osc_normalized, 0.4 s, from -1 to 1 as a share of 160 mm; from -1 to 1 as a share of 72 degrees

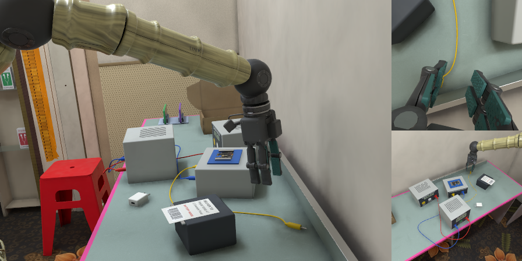R 821 -599 879, 10 -4 -99, 87 49 6, 44. Base. Camera 316 -1342 1244, 39 88 -27, 90 -42 -8

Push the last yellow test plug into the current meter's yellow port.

[0.062, -0.380, -0.229, 0.035, 0.067, -0.028, 0.21, 0.000, 0.000, 0.000]
